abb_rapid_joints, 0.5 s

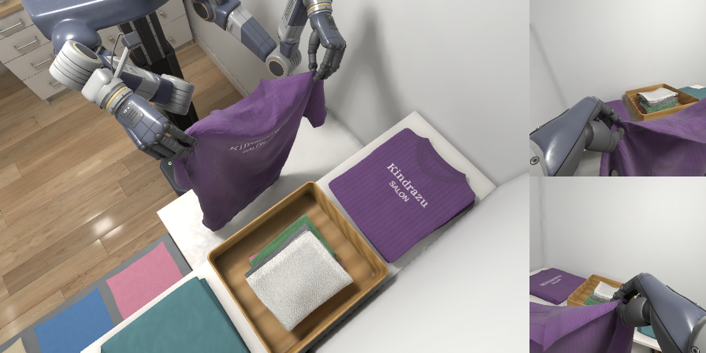R joints -26 98 31 85 -23 -111 -6, 570 -126 695, 35 43 -83, 93 -6 37, 0, tips 13 56 117, 23 58 126, 3 60 127, -13 51 122, -28 52 109. L joints 18 78 8 90 37 -113 21, 556 235 629, 29 -53 -80, -95 -8 -30, 0, tips 17 -47 121, 21 -59 126, 4 -55 124, -12 -52 122, -28 -54 110. Torso joints 680. Base. Camera 920 -181 1286, -30 22 -93, 59 81 0
T_ROB_R: MoveAbsJ [-25.7,97.8,31.2,84.9,-22.6,-110.9,-5.6], vmax, fine, tool0;
T_ROB_R: g_MoveTo 0.0;
T_ROB_R: Set_thumb [13.2,56.0,117.3];
T_ROB_R: Set_index [23.1,57.7,126.2];
T_ROB_R: Set_middle [3.1,60.1,126.5];
T_ROB_R: Set_ring [-12.6,50.6,121.9];
T_ROB_R: Set_little [-28.0,52.4,109.2];
T_ROB_L: MoveAbsJ [17.9,78.0,7.6,90.2,37.2,-112.8,21.2], vmax, fine, tool0;
T_ROB_L: g_MoveTo 0.0;
T_ROB_L: Set_thumb [16.8,-47.2,121.1];
T_ROB_L: Set_index [21.1,-58.8,125.7];
T_ROB_L: Set_middle [4.1,-54.7,123.8];
T_ROB_L: Set_ring [-12.4,-51.9,121.9];
T_ROB_L: Set_little [-27.9,-53.9,109.6];
Set_torso [679.9];
Set_base [0.0,0.0,0.0];

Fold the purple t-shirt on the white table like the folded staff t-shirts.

T_ROB_R: MoveAbsJ [-23.3,97.9,32.6,83.4,-19.5,-114.9,-12.0], vmax, fine, tool0;
T_ROB_R: Set_thumb [19.6,75.4,104.1];
T_ROB_R: Set_index [19.3,33.3,114.7];
T_ROB_R: Set_middle [4.6,46.7,119.8];
T_ROB_R: Set_ring [-12.6,50.5,121.8];
T_ROB_R: Set_little [-28.0,52.3,109.2];
T_ROB_L: MoveAbsJ [26.5,89.5,-3.4,78.5,48.4,-108.5,16.3], vmax, fine, tool0;
T_ROB_L: Set_thumb [18.1,-61.8,114.1];
T_ROB_L: Set_index [20.1,-43.2,119.5];
T_ROB_L: Set_middle [4.4,-51.1,122.1];
T_ROB_L: Set_ring [-12.4,-52.7,121.9];
Set_torso [681.8];
Set_base [-0.2,0.0,0.0];
